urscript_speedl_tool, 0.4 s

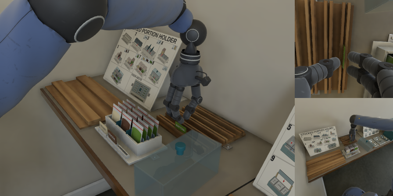R 110 447 797, -8 100 -4, -83 -8 -55, 13, tips 0 -19 177, 15 17 178, -15 17 178. Base. Camera 518, 0 44 90, 100 1 0

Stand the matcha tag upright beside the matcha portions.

speedl(in_tool([-0.003, 0.003, 0.042, 0.00, 0.00, 0.00]), a=5)
rq_move(233)
set_thumb([0.000, 0.000, 0.000])
set_index([0.000, 0.000, 0.000])
set_middle([0.000, 0.000, 0.000])
set_base([0.000, 0.000, 0.000])
